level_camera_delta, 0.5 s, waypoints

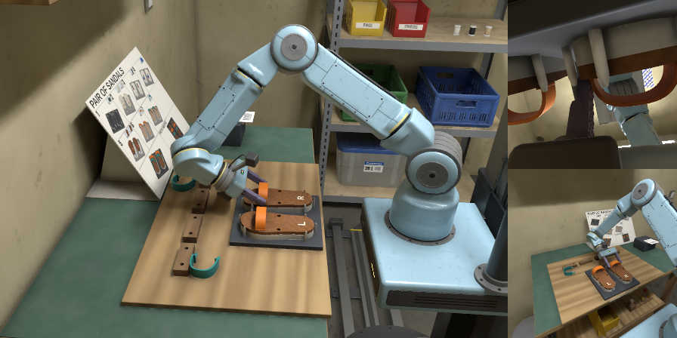R 26 659 955, 83 56 -4, 6 -3 100, 65. Camera 718, 1 52 86, 100 -2 0

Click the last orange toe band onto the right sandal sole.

R500499500499500502507
